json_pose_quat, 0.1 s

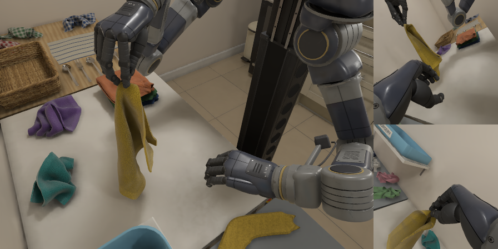R 492 77 1152, 36 21 -91, 78 47 42, 0, tips 13 42 124, 22 50 126, 1 51 126, -12 47 122, -27 49 109. L 370 259 948, 12 -40 -91, -45 79 -41, 34, tips 14 -22 124, 21 -71 126, 4 -72 125, -12 -71 121, -27 -73 109. Base. Camera 604 459 1415, -39 -59 -71, -83 55 0
{"right": {"position": [0.492, 0.077, 1.152], "rotation": [0.106, 0.482, 0.850, 0.184], "gripper": 0.000, "thumb": [0.013, 0.042, 0.124], "index": [0.022, 0.050, 0.126], "middle": [0.001, 0.051, 0.126], "ring": [-0.012, 0.047, 0.122], "little": [-0.027, 0.049, 0.109]}, "left": {"position": [0.370, 0.259, 0.948], "rotation": [0.007, -0.241, 0.947, -0.213], "gripper": 0.034, "thumb": [0.014, -0.022, 0.124], "index": [0.021, -0.071, 0.126], "middle": [0.004, -0.072, 0.125], "ring": [-0.012, -0.071, 0.121], "little": [-0.027, -0.073, 0.109]}, "base": [0.000, 0.000, 0.000]}

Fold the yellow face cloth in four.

{"right": {"thumb": [0.022, 0.086, 0.097], "index": [0.017, 0.024, 0.111], "middle": [0.005, 0.038, 0.118]}, "left": {"position": [0.378, 0.260, 0.953], "rotation": [-0.026, -0.262, 0.940, -0.215], "thumb": [0.015, -0.022, 0.124], "middle": [0.004, -0.072, 0.126], "ring": [-0.012, -0.072, 0.121]}}
